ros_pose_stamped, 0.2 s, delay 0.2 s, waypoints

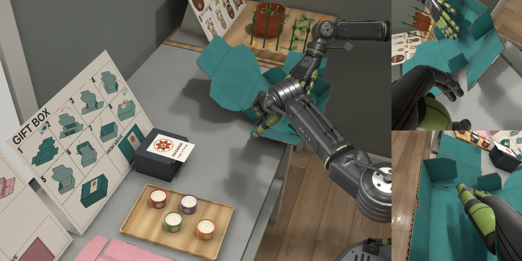R 492 -177 41, -15 13 -98, 40 92 6, 28, tips 55 104 74, 26 141 100, 4 153 102, -17 145 98, -40 125 83. L 560 168 158, 42 6 -91, -2 100 6, 36, tips 15 -21 125, 24 -72 126, 7 -72 126, -10 -40 66, -22 -39 60. Base. Camera 364 1099 948, 29 -70 -65, -92 -39 1
right_pose: {position: {x: 0.4921, y: -0.1772, z: 0.0413}, orientation: {x: -0.200, y: -0.975, z: -0.048, w: 0.087}}
right_gripper: {position: 0.0281}
right_thumb: {thumb_x: 0.0546, thumb_y: 0.1041, thumb_z: 0.0744}
right_index: {index_x: 0.0262, index_y: 0.1415, index_z: 0.0997}
right_middle: {middle_x: 0.0045, middle_y: 0.1530, middle_z: 0.1020}
right_ring: {ring_x: -0.0174, ring_y: 0.1451, ring_z: 0.0975}
right_little: {little_x: -0.0401, little_y: 0.1249, little_z: 0.0829}
left_pose: {position: {x: 0.5601, y: 0.1676, z: 0.1583}, orientation: {x: -0.001, y: 0.977, z: 0.030, w: 0.213}}
left_gripper: {position: 0.0359}
left_thumb: {thumb_x: 0.0149, thumb_y: -0.0214, thumb_z: 0.1245}
left_index: {index_x: 0.0240, index_y: -0.0722, index_z: 0.1255}
left_middle: {middle_x: 0.0066, middle_y: -0.0723, middle_z: 0.1256}
left_ring: {ring_x: -0.0104, ring_y: -0.0398, ring_z: 0.0661}
left_little: {little_x: -0.0216, little_y: -0.0390, little_z: 0.0596}
base: {forward: 0.0000, left: 0.0000, turn_left: 0.000}

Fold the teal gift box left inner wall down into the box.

right_pose: {position: {x: 0.4799, y: -0.2257, z: 0.0513}, orientation: {x: -0.239, y: -0.963, z: 0.098, w: 0.072}}
right_gripper: {position: 0.0290}
right_thumb: {thumb_x: 0.0554, thumb_y: 0.1037, thumb_z: 0.0744}
right_index: {index_x: 0.0265, index_y: 0.1427, index_z: 0.0973}
right_middle: {middle_x: 0.0044, middle_y: 0.1531, middle_z: 0.1019}
right_ring: {ring_x: -0.0172, ring_y: 0.1451, ring_z: 0.0982}
right_little: {little_x: -0.0401, little_y: 0.1251, little_z: 0.0829}
left_pose: {position: {x: 0.5886, y: 0.1254, z: 0.2163}, orientation: {x: -0.045, y: 0.979, z: -0.046, w: 0.193}}
left_gripper: {position: 0.0402}
left_thumb: {thumb_x: 0.0149, thumb_y: -0.0192, thumb_z: 0.1245}
left_index: {index_x: 0.0240, index_y: -0.0745, index_z: 0.1255}
left_middle: {middle_x: 0.0065, middle_y: -0.0746, middle_z: 0.1256}
left_little: {little_x: -0.0213, little_y: -0.0390, little_z: 0.0594}
base: {forward: -0.0002, left: 0.0001, turn_left: -0.001}
